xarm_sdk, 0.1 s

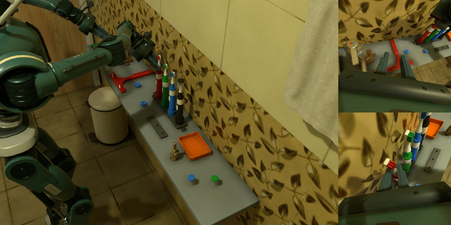R 591 -21 182, 44 -57 -70, -79 -61 0, 15. L 459 264 226, 67 -36 -64, -47 -88 0, 29. Camera 48 -1097 1003, 36 65 -67, 88 -48 0
right.set_servo_cartesian([591.3, -20.7, 181.9, -180.0, -45.8, -52.1])
right.set_gripper_position(113)
left.set_servo_cartesian([459.3, 263.8, 225.6, 179.9, -49.9, -28.1])
left.set_gripper_position(222)

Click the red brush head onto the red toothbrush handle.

right.set_servo_cartesian([590.7, -21.6, 162.0, -180.4, -45.0, -51.7])
right.set_gripper_position(0)
left.set_servo_cartesian([460.3, 263.8, 224.6, 179.8, -49.9, -28.0])
